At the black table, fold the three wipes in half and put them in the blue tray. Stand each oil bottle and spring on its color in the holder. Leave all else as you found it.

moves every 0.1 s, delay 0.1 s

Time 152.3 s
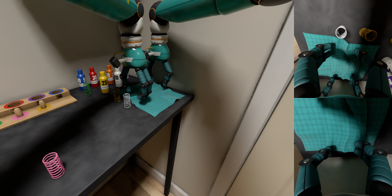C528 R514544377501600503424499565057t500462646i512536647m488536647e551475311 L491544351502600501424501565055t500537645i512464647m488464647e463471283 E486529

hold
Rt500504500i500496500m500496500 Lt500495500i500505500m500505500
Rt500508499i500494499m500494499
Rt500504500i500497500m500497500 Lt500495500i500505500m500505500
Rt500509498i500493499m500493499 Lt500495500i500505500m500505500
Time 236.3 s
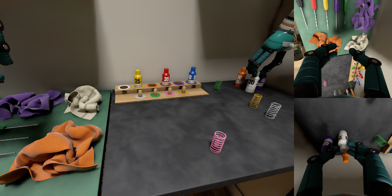C528 R607537371496596527401500486020t500482646i512518647m488518647e624466283 L440513301493594534483466592030t500524645i512476646m488477646e380442247 E486529

Rt500506500i500495500m500495500
Rt500506500i500495500m500494500
Rt500501499i500495500m500499499
Ri500495500m500499499
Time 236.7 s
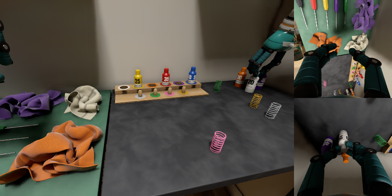C528 R608537371496596527401500486010t500486647i512513647m488514648e624466283 L440513301493594534483466592030t500524645i512476646m488477646e380442247 E486529

Rt500505498i500498499m500496498
Rt500510497i500498498m500494498
Ri500498498
Ri500496498m500494498
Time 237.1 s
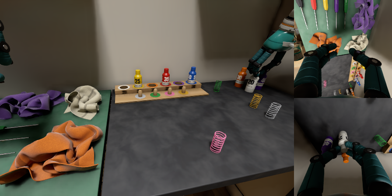C528 R608537371496596527401500486009t500487646i512513647m488514647e624466283 L440513301493594534483466592030t500524645i512476646m488477646e380442247 E486529

Rm500493498
Ri500495498
hold
hold
